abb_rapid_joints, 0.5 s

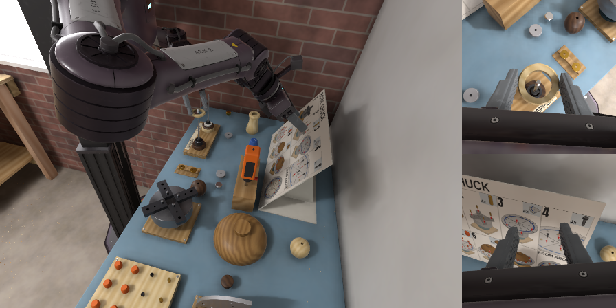R joints 49 73 -66 127 -36 -49 112, 520 -243 318, 75 0 -67, 0 -100 0, 50. L joints -30 29 -25 133 -41 -49 16, 255 1 193, 25 -57 -78, -91 -41 1, 51. Torso joints 947. Base. Camera 253 -761 680, 13 73 -67, 99 -11 8
T_ROB_R: MoveAbsJ [48.5,73.4,-66.4,127.1,-36.4,-49.3,112.3], vmax, fine, tool0;
T_ROB_R: g_MoveTo 50.3;
T_ROB_L: MoveAbsJ [-29.6,29.1,-25.4,132.8,-40.7,-48.5,15.9], vmax, fine, tool0;
T_ROB_L: g_MoveTo 50.9;
Set_torso [946.8];
Set_base [0.0,0.0,0.0];

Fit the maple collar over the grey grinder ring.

T_ROB_R: MoveAbsJ [48.5,73.3,-66.5,127.0,-36.2,-49.3,112.2], vmax, fine, tool0;
T_ROB_L: MoveAbsJ [-29.0,26.9,-30.5,114.4,-25.6,-36.5,-1.5], vmax, fine, tool0;
T_ROB_L: g_MoveTo 46.0;
Set_base [-0.1,0.0,0.0];
